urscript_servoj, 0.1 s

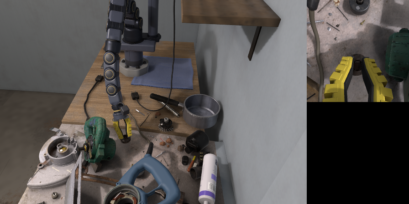R joints 14 21 -13 22 -74 -7 -114, 549 44 56, 49 27 -83, 43 -90 -4, 7. Camera 1140 189 710, -77 -5 -64, -8 100 2
servoj([0.2475, 0.3652, -0.2195, 0.3810, -1.2854, -0.1258, -1.9956])
rq_move(234)

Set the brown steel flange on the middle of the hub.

servoj([0.2130, 0.3998, -0.1878, 0.3209, -1.6682, -0.1222, -1.6991])
rq_move(249)
